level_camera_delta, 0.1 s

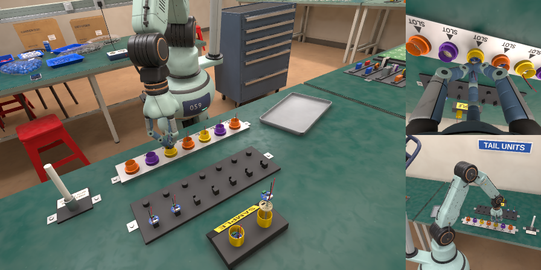R -135 377 520, 2 99 -10, 97 1 22, 1, tips 0 -9 146, 7 3 147, -8 4 147. Base. Camera 439, -5 57 82, 100 9 0

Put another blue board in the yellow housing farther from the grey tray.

R500502500500500500499t500501499i498499499m502499499 B500500500
